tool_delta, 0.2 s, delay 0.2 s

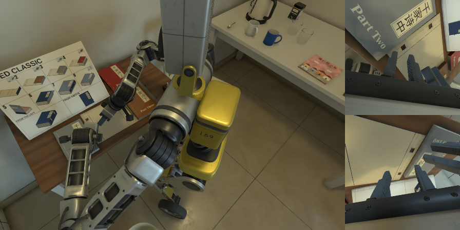R -270 743 485, -56 83 -6, -28 -26 -93, 52. L -301 765 407, -16 86 49, 8 -48 87, 23. Base. Camera 821, 5 82 57, 100 -6 0

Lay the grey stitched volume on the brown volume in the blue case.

R484507518501512537511 L511492500502495489505 B500500500
